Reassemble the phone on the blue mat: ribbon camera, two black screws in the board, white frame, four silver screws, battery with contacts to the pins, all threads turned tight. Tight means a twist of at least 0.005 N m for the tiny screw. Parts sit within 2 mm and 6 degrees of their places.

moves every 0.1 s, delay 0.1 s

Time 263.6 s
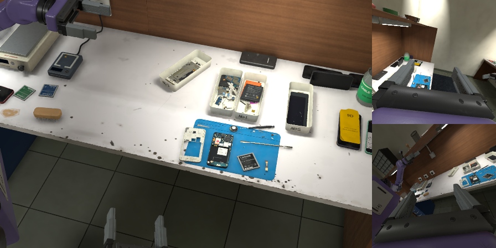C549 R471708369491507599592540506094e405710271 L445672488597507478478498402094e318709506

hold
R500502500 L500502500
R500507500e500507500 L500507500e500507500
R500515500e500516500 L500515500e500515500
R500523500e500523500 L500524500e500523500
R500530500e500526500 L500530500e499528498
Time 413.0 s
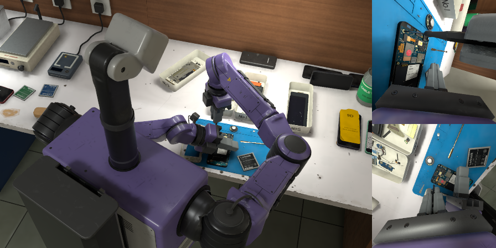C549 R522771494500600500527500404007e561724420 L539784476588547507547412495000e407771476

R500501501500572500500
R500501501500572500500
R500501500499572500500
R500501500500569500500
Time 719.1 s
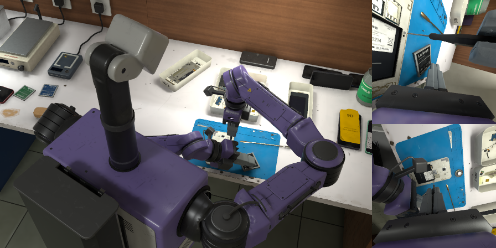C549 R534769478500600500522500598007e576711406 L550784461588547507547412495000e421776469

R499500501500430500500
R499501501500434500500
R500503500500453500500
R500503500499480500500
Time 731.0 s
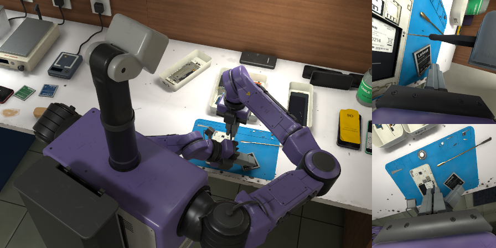C549 R533769478500600500595500468007e576720406 L550784461588547507547412495000e421776469

R501500500500430501500
R501500500501430500500
R501501500501433500500
R500503500500453500500
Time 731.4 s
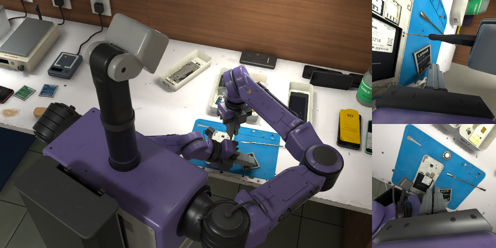C549 R533769478500600500586500551007e576715406 L550784461588547507547412495000e421776469

R500503500500480500500
R500503500500518500500e499509501
R500502500500547500500
R500502500500565500500
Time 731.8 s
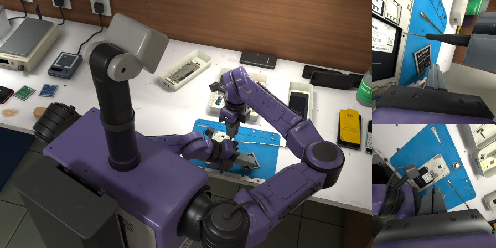C549 R533770478500600500564500577007e576713406 L550784461588547507547412495000e421776469

R499501500500571500500
R499501500500572500500
R499502500500572500500e497521500
R499501500500572500500
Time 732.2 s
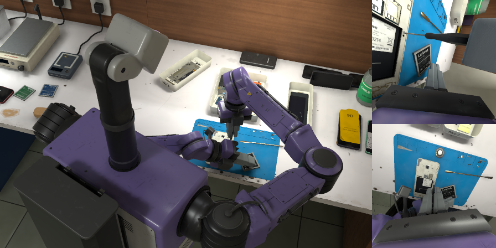C549 R533771478500600500600500506007e576719405 L550784461588547507547412495000e421776469

R499501500500573500500
R499502500500573500500
R499502501500573500500
R499503501500572500500
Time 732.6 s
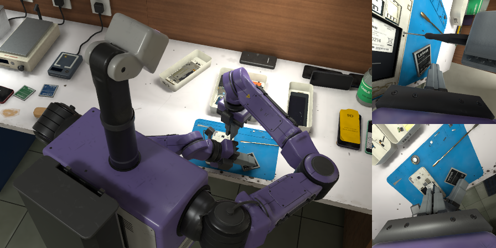C549 R533771478500600501568500427007e575725405 L550784461588547507547412495000e421776469

R499504501500572501500e492523501
R500504501500572501500e491524501
R500505501500573501500e490525501
R500505501500573501500
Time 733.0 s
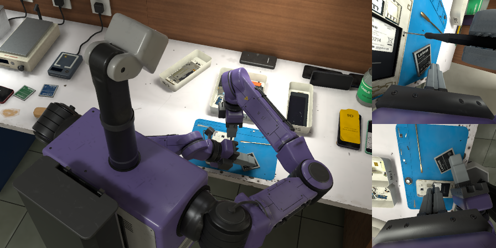C549 R533771478500600501487501401007e573732406 L550784460588547507547412494000e421776469

R500505501500573501500
R500505501500572501500
R501505501500572501500
R501505500500572501500
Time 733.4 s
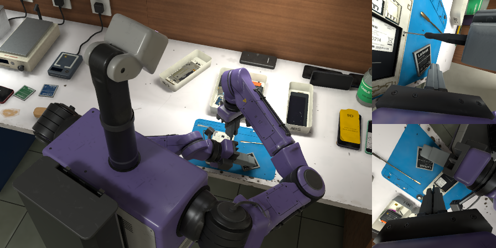C549 R533771478501600501415501447007e569739406 L550784460588547507547412494000e421776469

R501505500500569501500
R500505500500548500500
R500505500499525500500
hold
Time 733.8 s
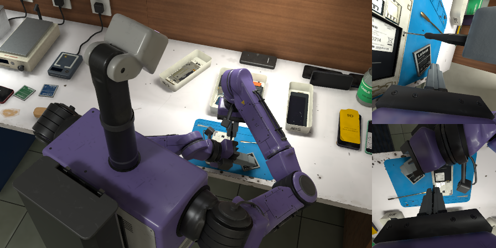C549 R533771478500600501403500524007e566744406 L550784460588547507547412494000e421776469

hold
hold
R500502500
R500498500
R500494500
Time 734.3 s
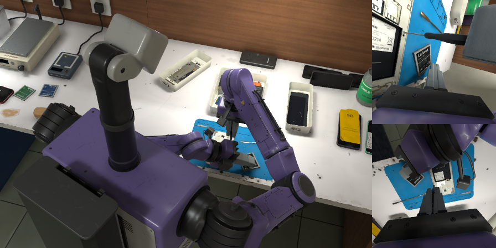C549 R533771478501600500405501531007e566744406 L550784460588547507547412494000e421776469

R500490500
R502486500 L497498500
R505484500 L495496499500500501500
R509482500 L492496499504503505500
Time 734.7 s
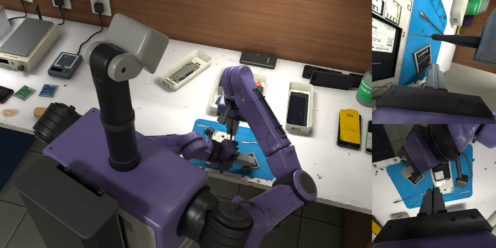C549 R534768478500600500405501530007e566742407 L550784461588547507547412494000e420776469

R511479500500498500500 L492496499509507510500
R514477498500491500500 L490497499514510515500
R518476494500483500500 L488496500517512518500
R523479487500474500500 L485495499519513520500
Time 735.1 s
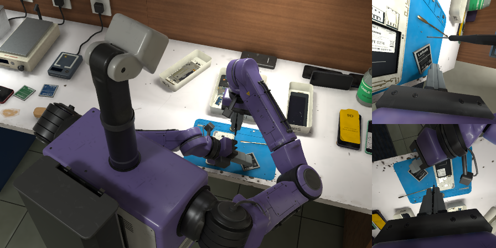C549 R537761478500600500404501527007e569737407 L547783460584555506555418484000e422772475

R528483480500469500500 L483494500521515522500
R531488474500465500500 L482494500523516524500e527462532
R533492471500462500500e527481464 L482493502524517526510
R532496469499459500500e526481460 L486495504525518527500
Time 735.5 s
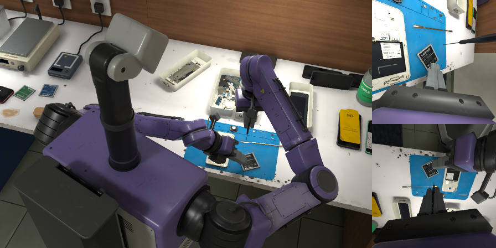C549 R546754472501600500400501493007e577731401 L542781460569572509568441456000e429760488

R532497468499456500500 L491496508526519528511
R532498468499454500500 L495497509525521526500
R533498468500452500500 L498496510522525522510
R533498468500451500500 L501497508515532514500
